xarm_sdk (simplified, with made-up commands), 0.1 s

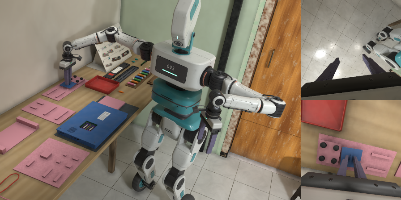R 255 -733 33, 1 0 -100, 94 34 1, 21. L 304 355 175, 0 -1 -100, -57 -82 1, 94. Base. Camera 1450 816 1094, -70 -50 -51, -63 77 12
right.set_servo_cartesian([255.3, -732.8, 33.4, 179.7, 0.1, 109.7])
right.set_gripper_position(143)
left.set_servo_cartesian([304.5, 354.8, 174.7, 179.6, -0.6, -35.0])
left.set_gripper_position(625)
base.move(0.0, 0.0, 0.0)

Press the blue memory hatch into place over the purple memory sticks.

right.set_servo_cartesian([255.3, -733.0, 30.6, 179.7, 0.1, 109.7])
left.set_servo_cartesian([304.4, 354.9, 174.7, 179.6, -0.6, -35.0])
